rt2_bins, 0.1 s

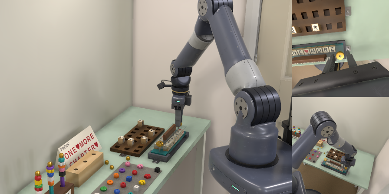R 66 -466 69, 0 0 -100, -61 -80 0, 36. Base. Camera 939 1095 836, -40 -85 -35, -91 42 2

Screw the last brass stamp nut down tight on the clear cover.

0 128 128 141 128 128 128 171 128 128 128
